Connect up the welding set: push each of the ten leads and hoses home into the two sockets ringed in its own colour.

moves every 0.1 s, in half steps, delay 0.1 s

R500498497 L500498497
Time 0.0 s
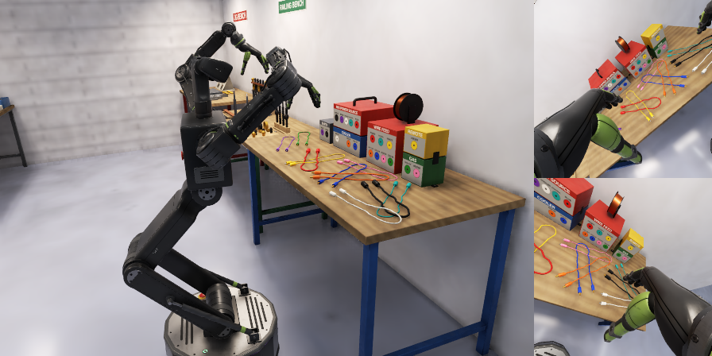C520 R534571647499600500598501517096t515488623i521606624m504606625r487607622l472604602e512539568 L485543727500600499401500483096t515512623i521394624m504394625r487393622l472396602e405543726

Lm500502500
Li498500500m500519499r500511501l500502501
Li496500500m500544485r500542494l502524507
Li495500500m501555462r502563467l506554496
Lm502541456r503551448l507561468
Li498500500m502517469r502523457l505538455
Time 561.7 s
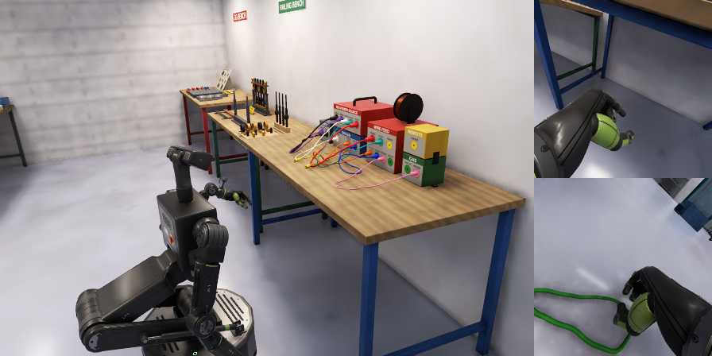C520 R478861529506600502538500408008t518531606i518563608m506544574r490540566l478539559e427748542 L465722745569562462452500412019t515477624i515430626m506457574r490460566l479461560e362734712

hold
R500502500
R501506498
R501508498
R501510498
R501510498
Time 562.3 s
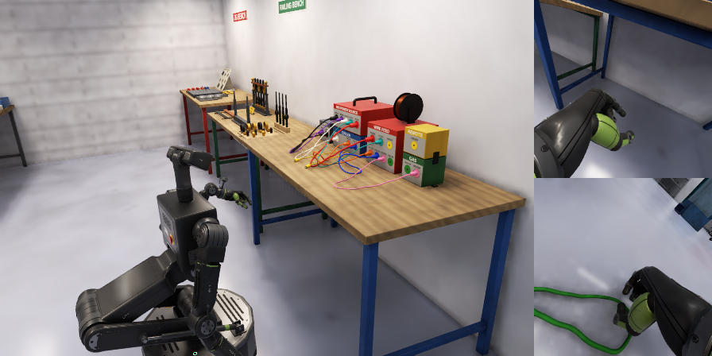C520 R478862528506600502538500408008t518531606i518563608m506544574r490540566l478539559e428749542 L465722745569562462452500412019t515477624i515430626m506457574r490460566l479461560e362734712

R501508498
R501508498
R503510500
R500510500
R500510500
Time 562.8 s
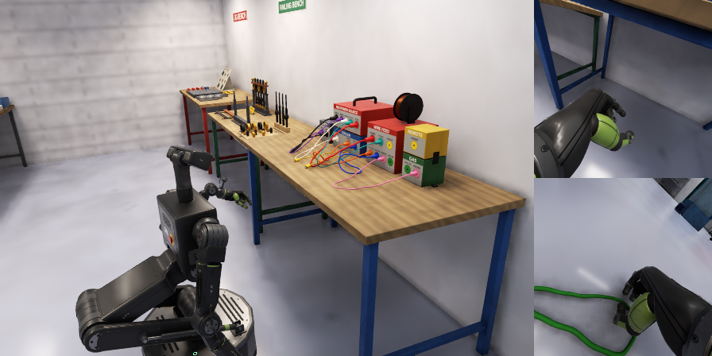C520 R479865528507600502538500408008t518531606i518563608m506544574r490540566l478539559e431750544 L465722745569562462452500412019t515477624i515430626m506457574r490460566l479461560e362734712

R500510500
R500510500
R498508499
R503508500502500501500
R502510501
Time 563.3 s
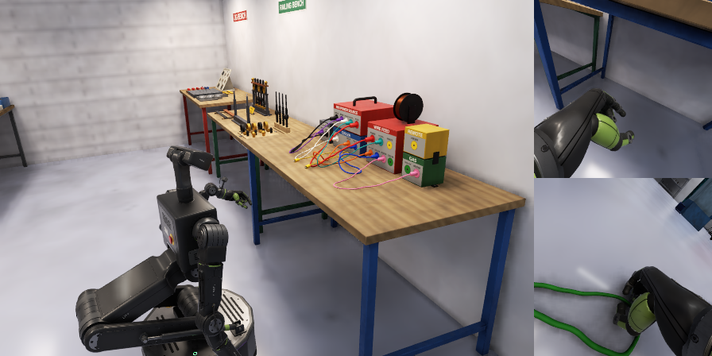C520 R479867528506600502538500407008t518531606i518563607m506544574r490540566l478539559e435751547 L465722745569562462452500412019t515477624i515430626m506457574r490460566l479461560e362734712

R500500500500500500500
R500498500
Ri499501501
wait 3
R500502500
hold
hold
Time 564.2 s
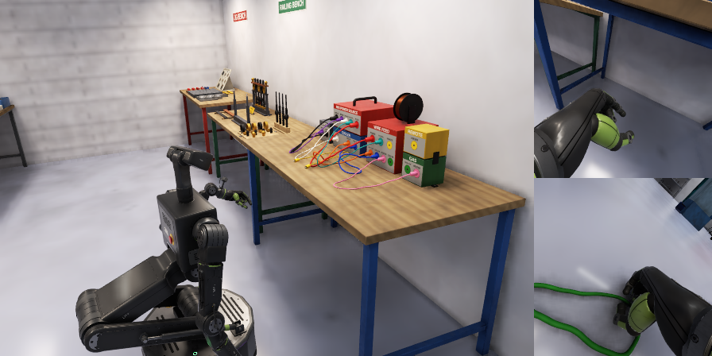C520 R479867528506600502538500407008t518530606i518563607m506544574r490540566l478539559e435751547 L465722745569562462452500412019t515477624i515430626m506457574r490460566l479461560e362734712

Rt500505500i500496501
hold
Ri501495500
R500504503t500502500i501495500
Ri501495500
Rt500501500i500495500
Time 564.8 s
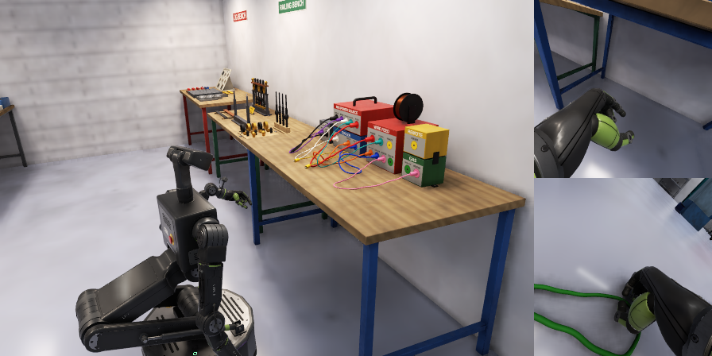C520 R479867527506600502538499407001t518535606i518560608m506543574r490540566l478539559e435751547 L465722745569562462452500412019t515477624i515430626m506457574r490460566l479461560e362734712

Rt500497500i500495500
Ri500495500
hold
Ri501495500
hold
